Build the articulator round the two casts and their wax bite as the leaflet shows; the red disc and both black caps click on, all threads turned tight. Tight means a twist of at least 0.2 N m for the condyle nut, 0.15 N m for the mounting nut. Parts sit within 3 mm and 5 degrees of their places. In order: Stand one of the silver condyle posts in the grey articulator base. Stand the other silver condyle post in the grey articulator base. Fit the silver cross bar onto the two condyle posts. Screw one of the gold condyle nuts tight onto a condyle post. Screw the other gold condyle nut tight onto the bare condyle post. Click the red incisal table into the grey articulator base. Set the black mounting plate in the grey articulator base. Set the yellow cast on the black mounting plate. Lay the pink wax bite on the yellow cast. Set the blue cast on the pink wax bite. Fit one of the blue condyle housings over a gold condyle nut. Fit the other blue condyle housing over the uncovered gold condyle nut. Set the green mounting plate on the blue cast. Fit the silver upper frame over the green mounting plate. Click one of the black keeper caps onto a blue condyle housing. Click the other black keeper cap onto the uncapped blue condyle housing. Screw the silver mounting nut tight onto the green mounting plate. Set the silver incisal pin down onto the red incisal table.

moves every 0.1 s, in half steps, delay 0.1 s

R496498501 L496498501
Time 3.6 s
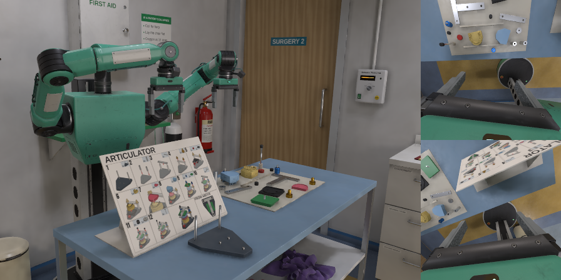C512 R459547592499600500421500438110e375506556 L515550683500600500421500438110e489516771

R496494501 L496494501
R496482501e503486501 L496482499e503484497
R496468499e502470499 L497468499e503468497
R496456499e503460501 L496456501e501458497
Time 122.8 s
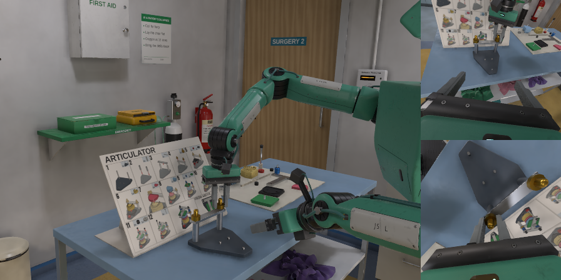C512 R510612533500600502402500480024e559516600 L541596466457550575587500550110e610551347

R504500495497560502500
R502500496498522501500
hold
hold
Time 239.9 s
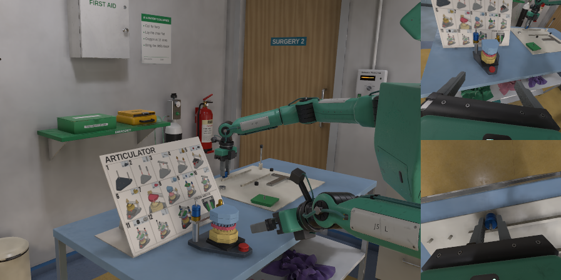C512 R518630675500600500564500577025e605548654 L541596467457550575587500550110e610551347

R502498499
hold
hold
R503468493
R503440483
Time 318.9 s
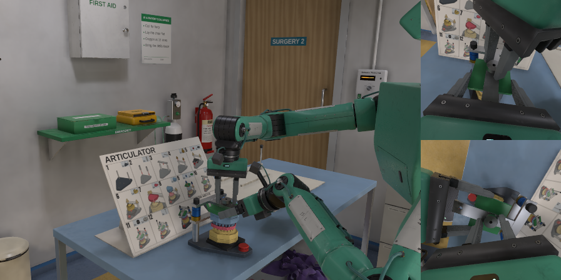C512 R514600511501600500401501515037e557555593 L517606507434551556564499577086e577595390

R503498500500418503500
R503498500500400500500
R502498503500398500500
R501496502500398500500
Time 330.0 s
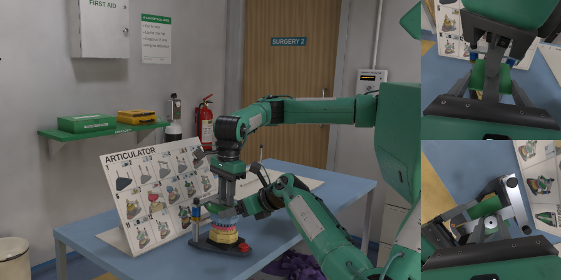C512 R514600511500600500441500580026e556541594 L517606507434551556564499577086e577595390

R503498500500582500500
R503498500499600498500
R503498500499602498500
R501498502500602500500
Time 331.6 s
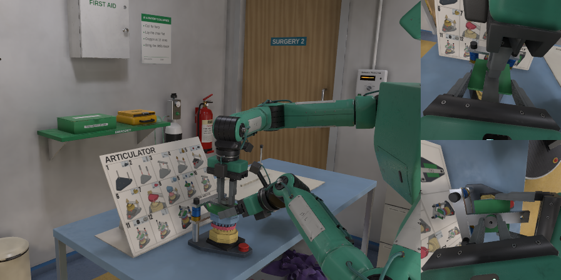C512 R514600511501600500584499445026e556546594 L516606507434550556564499577086e577595390

R503498500500602503500
R503498500500602503500
R501498502500602500500
R501498502500602500500
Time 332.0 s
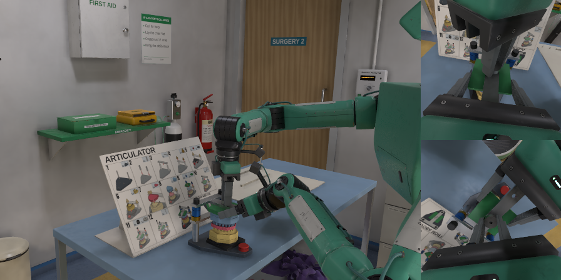C512 R514600511500600500521500402026e556548594 L516606507434550556564499577086e577595390

R501498502500604500500
R503498500500604500500
R503498500500602500500
R503498500500602500500
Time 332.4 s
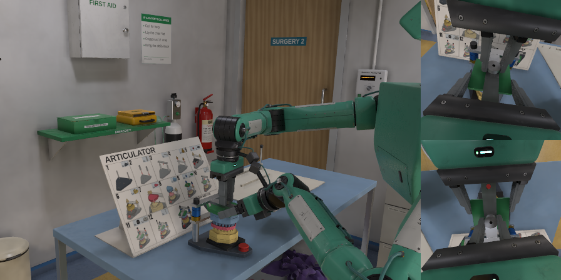C512 R514600511500600500437500422026e556550593 L516606507434551556564499577086e577595390

R501498502500602500500
R502498503500602500500e501518494
R502498503500596500500
R503498500500560500500
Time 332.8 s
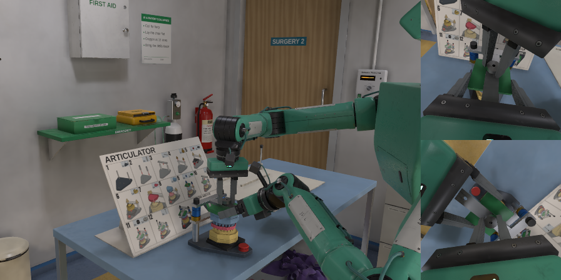C512 R514600511500600500402500479026e557553593 L516606507434551556564499577086e577595390

hold
hold
hold
R502498503500500500511
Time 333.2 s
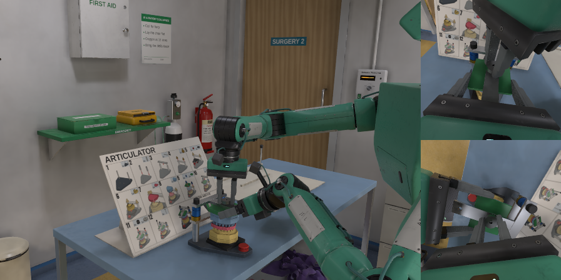C512 R514600511500600500401500515026e557555593 L517606507434551556564499577086e577595390

hold
R503498500
hold
R503498500500476500500
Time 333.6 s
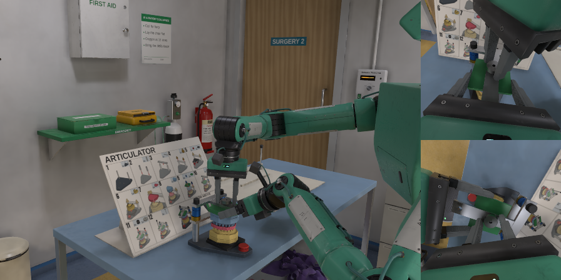C512 R514600511500600500401500515037e557555593 L517606507434551556564499577086e577595390

R503498500500434500500
R501498502500408500500
R501498502498400501500
R503498500498398501500
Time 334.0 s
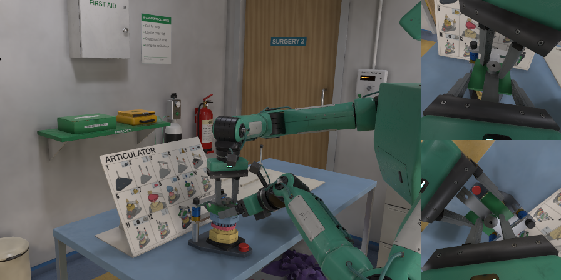C512 R514600511501600500407501464037e557553593 L517606507434551556564499577086e577595390

R504498502501396502500
R504498502501398502500
R503496500500398500500
R501498502500398500500
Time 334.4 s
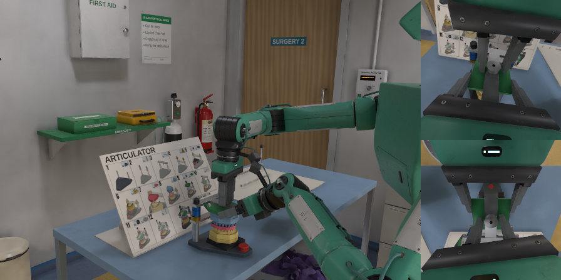C512 R514600511500600500460500408037e556550593 L517606507434551556564499577086e577595390

R501498502500398500500
R503498500500398500500
R503498500500398500500
R503498500500398500500
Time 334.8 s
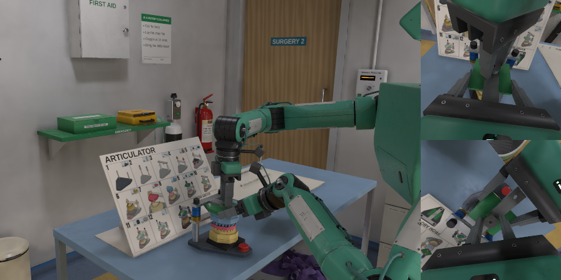C512 R514600511500600500527500404037e556548594 L517606507434551556564499577086e577595390

R501498502500398500500
R504498502500398500500
R504498502500396500500
R501498502500396500500
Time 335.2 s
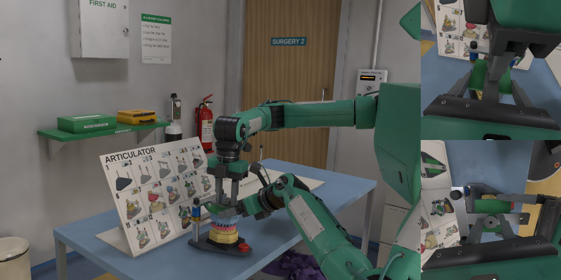C512 R514600511500600500592500460037e556546594 L516606507434551556564499577086e577595390

R501498502500398500500
R503496500500400500500
R503496500500398500500
R503498500500396500500
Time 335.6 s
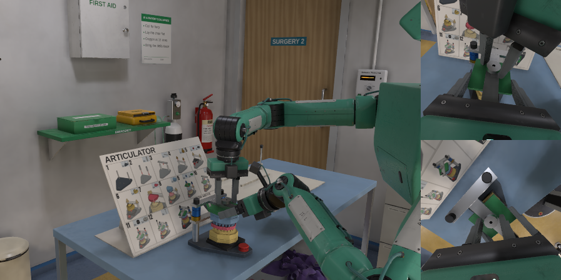C512 R514600511500600500596500527037e556544594 L517606507434551556564499577086e577595390

R503500500500398500500
R503498500500398500500
R502498503500398500500
R502498503500398500500
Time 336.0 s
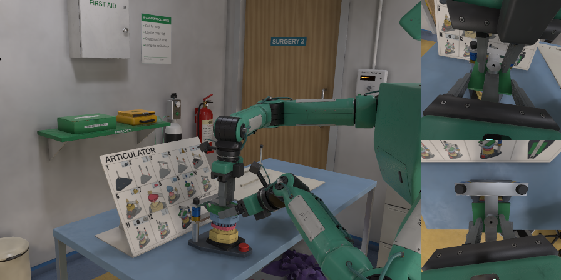C512 R514600511500600500540500592037e556543594 L517606507434551556564499577086e577595390

R503498500500398500500
R502496499500396500500
R503498500500398500500
R503498500500422500500
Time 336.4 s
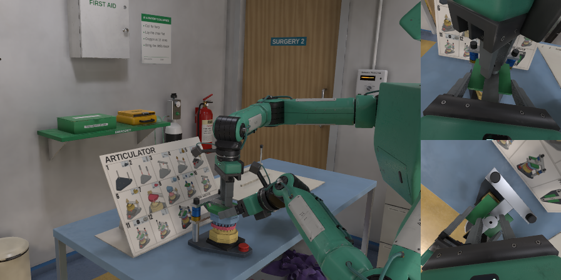C512 R514600511500600500464500593037e556542594 L517606507434551556564499577086e577595390

R503498500500462500500
hold
hold
R502498503501502502463
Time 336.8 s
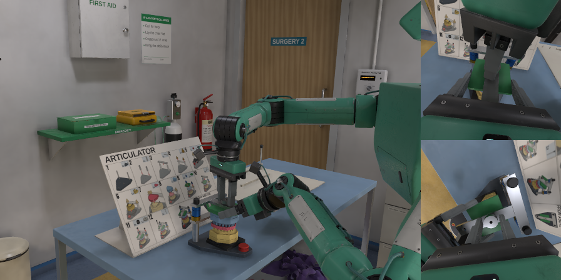C512 R514600511500600500440500580037e556542594 L517606507434551556564499577086e577595390

hold
R503498500500500500500
hold
R503498500500524500500
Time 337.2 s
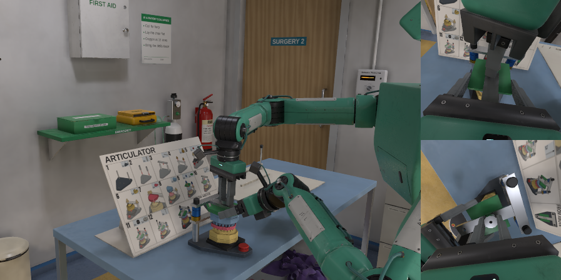C512 R514600511500600500441500581026e556542594 L516606507434551556564499577086e577595390

R503498500500566500500
R503498500500592500500
R503498500498600501500
R503498500498602501500
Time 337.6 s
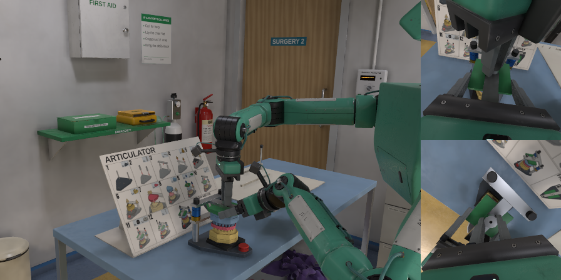C512 R514600511500600500489500599026e555542594 L516606507434551556564499577086e577595390

R501498502498602501500
R501498502498602501500
R501498502498604501500
R503498500498602501500
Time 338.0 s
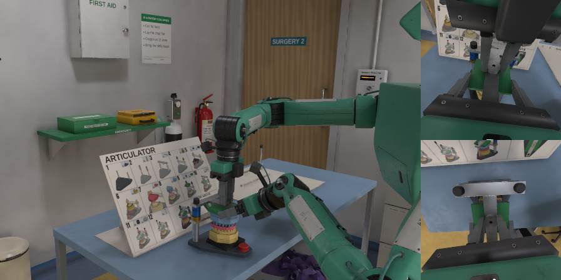C512 R514600511500600500562500578026e556543594 L516606507434551556564500577086e577595390

R503498500498602501500
R503498500498602501500
R503498500498604501500
R501500502498602501500
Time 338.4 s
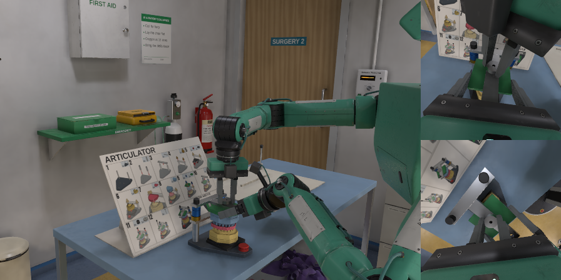C512 R514600511501600500599499511026e556545594 L517606507434550556564500577086e577595390

R501498502500602503500
R501498502501604502500
R503500500501602502500
R503498500500602503500
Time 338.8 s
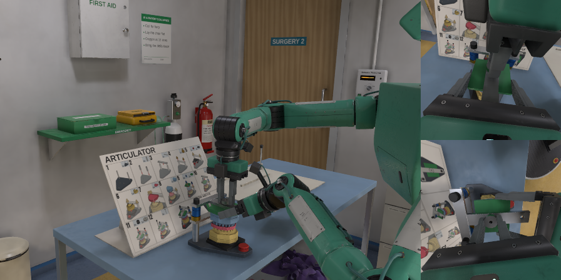C512 R514600511501600500578499438026e556546594 L516606507434550556564499577086e577595390

R503498500500602503500
R502498503500602500500
R501498502500602500500
R503500500500604500500
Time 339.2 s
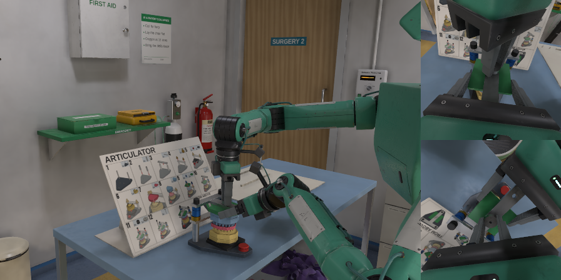C512 R514600511500600500521500402026e556548594 L517606507434550556564499577086e577595390

R503500500500604500500
R503500500500602500500
R503500500500602500500
R503500500500604500500
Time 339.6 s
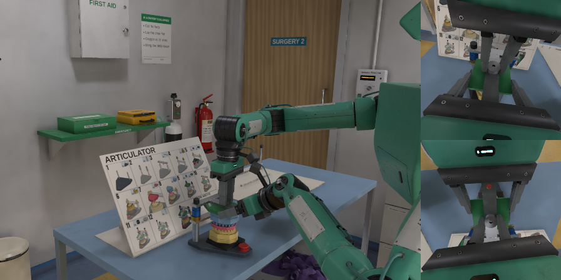C512 R514600511500600500438500421026e556550593 L516606507434550556564499577086e577595390

R504500502500606500500
R502500503500604500500
R502498503500604500500
R503498500498582501500
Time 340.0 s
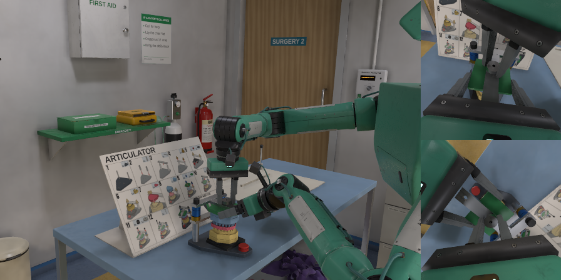C512 R514600511500600500401500487028e557553593 L516606507434550556564499576086e577595389

R503498500498540501500
R503498500500510500500
hold
hold
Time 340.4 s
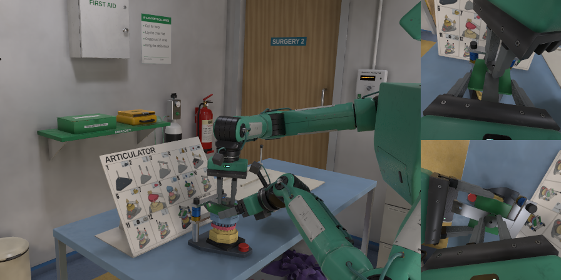C512 R514600511500600500401500515026e557554593 L517606507434550556564499577086e577595390

hold
R503498500500500500515 L503498500500500500521
hold
hold
hold
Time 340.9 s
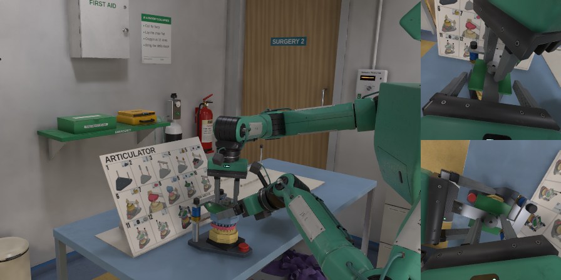C512 R514600511500600500401500515041e557554593 L517606507434550556564499577102e577595390

hold
hold
R501470502 L517482490
R501440502 L533464477
R506420501 L541456468
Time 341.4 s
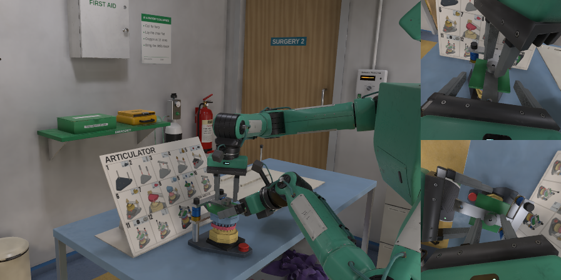C512 R514598511500600500401500515041e557553593 L518605506434550556564499577107e578595388

R506416505500498500493 L542458465
R508428529500494500500 L540460464500502500500e513468459
R515446556500488500500e512454551 L538468460499504498500e517460451
R522472583500480500500e525464576 L535480453497510500500
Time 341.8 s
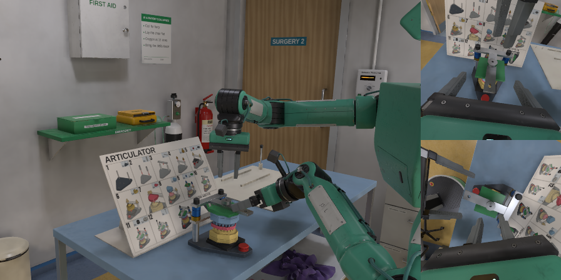C512 R515580515500600500401500512034e556545595 L527595497435550557565499576107e581589380

R527494599500476500500 L532492448497516500500
R528506605499476498500 L528504446500518500500
R527506603499476498500 L522510448500518500500
R527506603502476499500 L519512447500518500500
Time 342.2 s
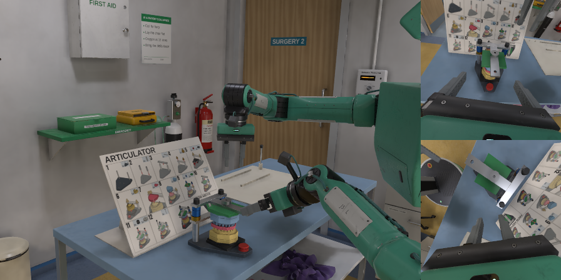C512 R520579536500600499400500494034e564541614 L534594485442551563573499568107e590578365

R527506603502476499500 L519512447498518501500
R527506603500474500500 L522512448498520501500
R527506603500474500500 L523510449500520500500
R528506605502476499500 L521510453503518500500
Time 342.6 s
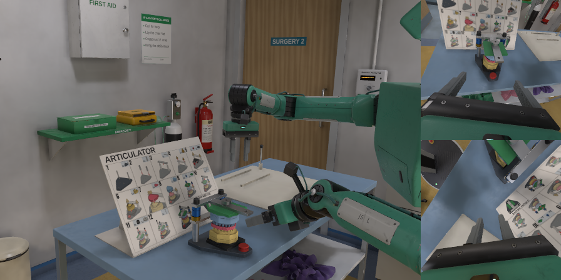C512 R526580559500600499403500475034e577542632 L538596474451551571582500557107e602563352

R527506603502476499500 L515508460501514502500
R527506603500476500500 L508504477
R527506603500476500500 L504500495500502500500
R527506603500476500500
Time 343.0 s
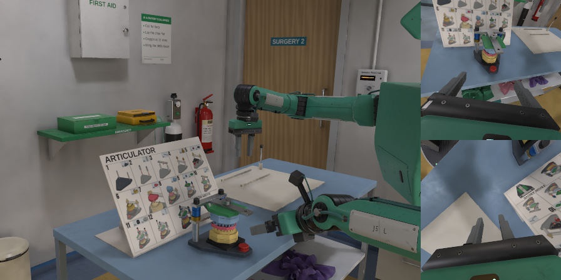C512 R532582581500600500410500457034e593543647 L540598466456550575586500550107e610552347

R527506603500476500500
R528506601502476499500
R528506601503476500500
R527504603501476502500e573488529
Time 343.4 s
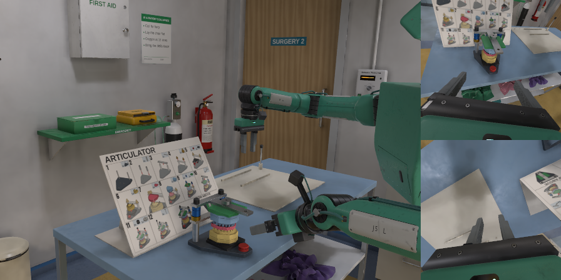C512 R538584604500600500419500441034e610543657 L540598467456550575586500550107e610552347

R527506603500474500500e573488526
R527506603500474500500e563490519
R529506602500476500500
R528504601500476500500
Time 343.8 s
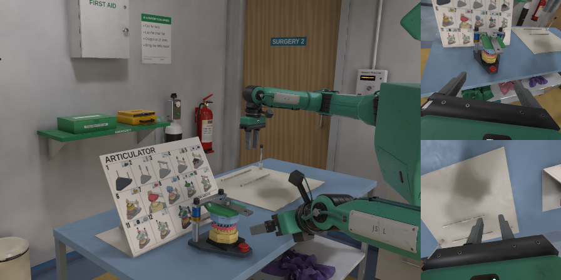C512 R543585627500600499432500427034e627540663 L540598467456550575586500550107e610552347

R528504601503476500500
R528506601503476500500
R528506601500474500500
R528504601500474500500
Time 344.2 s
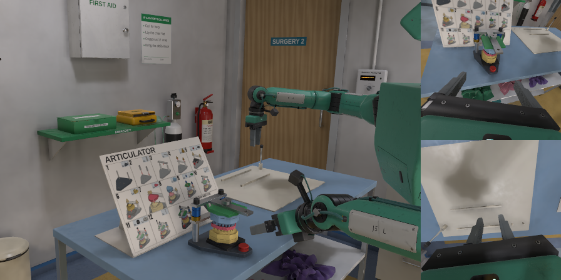C512 R549587650500600500447500415034e639539665 L540598467456550575586500550107e610552347

R528504601501476502500
R526506602501476502500
R528506601503476500500
R527506599502476499500
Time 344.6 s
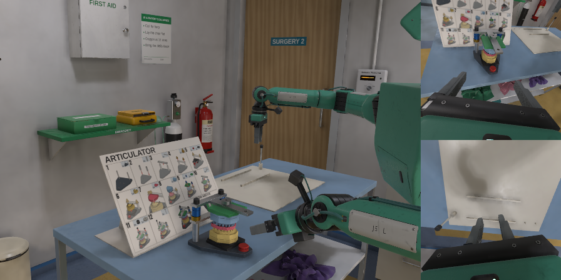C512 R555588673500600499464499407034e647538666 L540598467456550575586500550107e610552347

R528504601500474500500
R528504601501474502500
R528504601503476500500
R527506596503478500500
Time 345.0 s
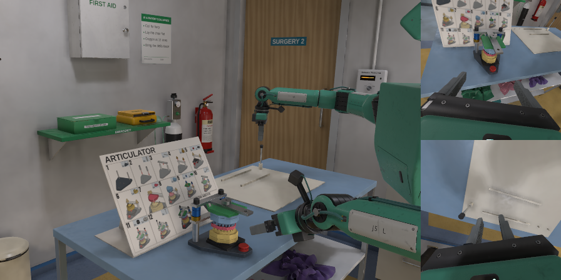C512 R560590695500600499483499401034e649538666 L540598467456550575586500550107e610552347

R525508586501478502500
R517514562500484500500
R510518537502490499500
R504512517
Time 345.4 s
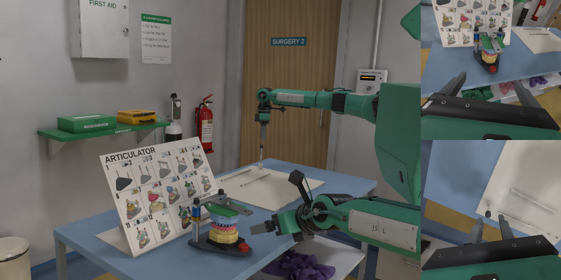C512 R565593712500600499496499400034e645539666 L540598467456550575586500550107e610552347

hold
hold
hold
hold
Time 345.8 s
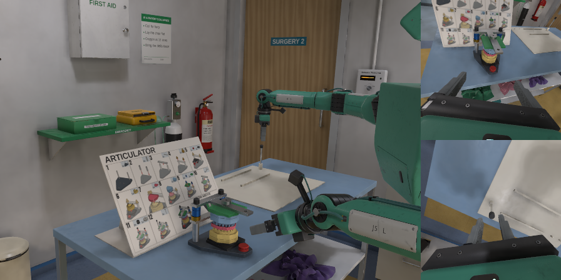C512 R565594714500600500498500400034e645539665 L540598467456550575586500550107e610552347

hold
R501496494 L502500496
hold
R501496494 L502500496
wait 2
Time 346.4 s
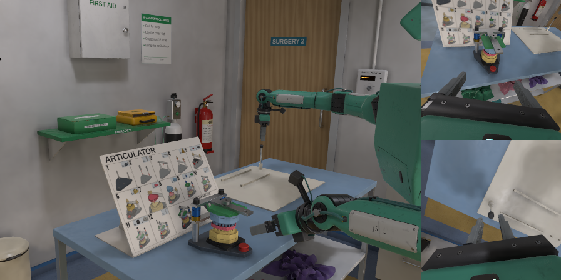C512 R565594713500600500498500400034e645539665 L540598466456550575586500550107e610552347

R499514498
R499530498
R499532498
R499528498
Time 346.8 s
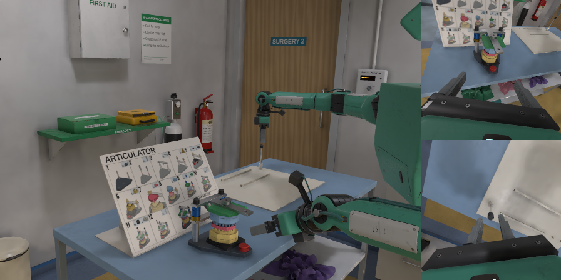C512 R564598713501600500498500400034e644540665 L540598466456550575586500550107e610552347

R500524497
R503520498
R503512498
hold
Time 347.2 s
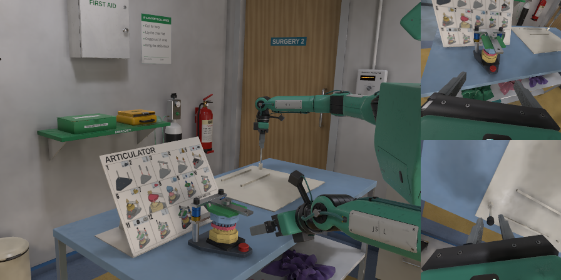C512 R564604713500600500498500400034e643541665 L540598466456550575586500550107e610552347

hold
R502496499501500502466
hold
R503496498
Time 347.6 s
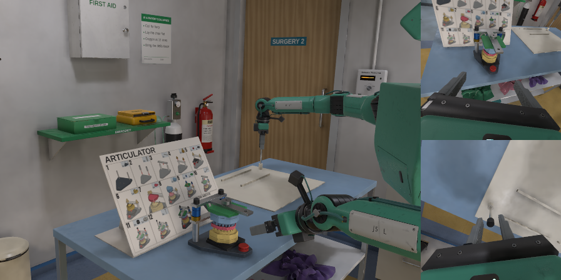C512 R564605713500600500498500400026e644541665 L540598466456550575586500550107e610552347

hold
hold
hold
R500466497
R500438493500498500500
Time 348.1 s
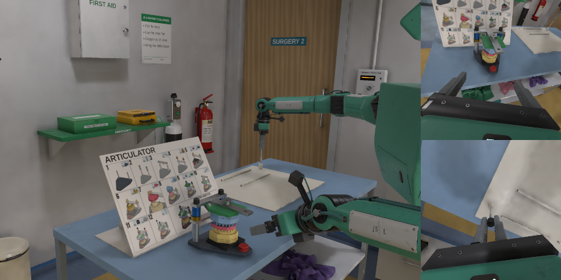C512 R564605713500600500498500400015e644541665 L540598466456550575586500550107e610552347

R498432470500490500500
R491442440500480500500
R488460415500472500500
R484476398499468498500
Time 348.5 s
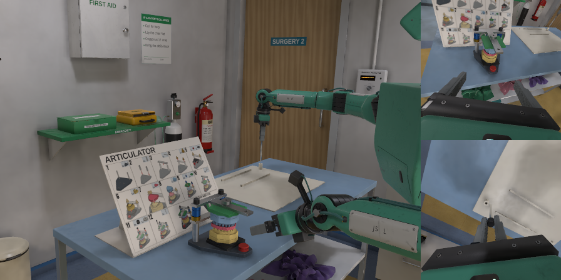C512 R563592707500600501506501400015e647539666 L540598466456550575586500550107e610552347

R484486391499466498500
R482486392498464501500
R482486390498464501500
R482484390497464500500
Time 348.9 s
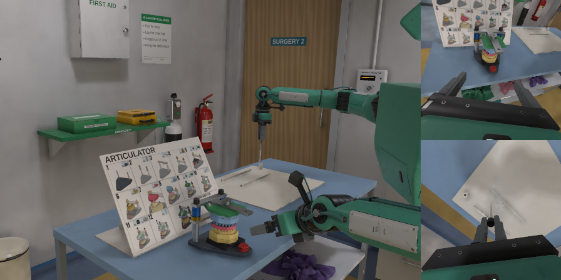C512 R559588684500600501531501405015e650537666 L540598466456550575586500550107e610552347

R481484388497464500500e481500501
R481486391499464498500e476500500
R481486391500464500500e468504501
R482486390500464500500e462506498
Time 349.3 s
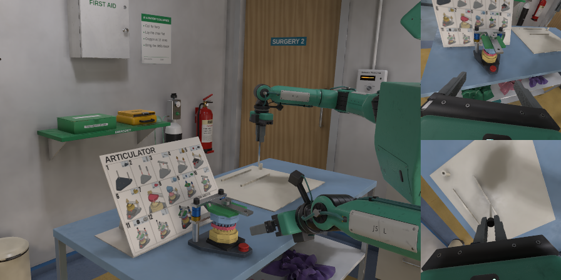C512 R555585660500600500556500417015e647537666 L540598466456550575586500550107e610552347

R482484390500464500500
R481484391497464500500
R482486392497464500500
R484486391500464500500
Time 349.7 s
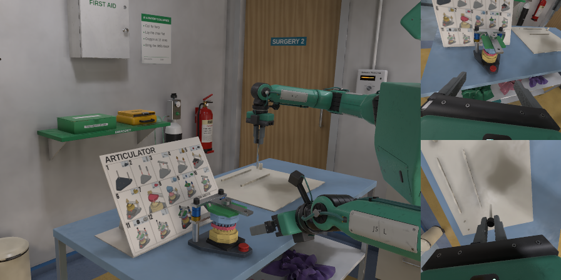C512 R551583639500600501574501433015e638539665 L540598466456550575586500550107e610552347

R484486391500466500500
R484486391500466500500e424504480
R484486391498464501500e425502478
R484484391498464501500e416506469
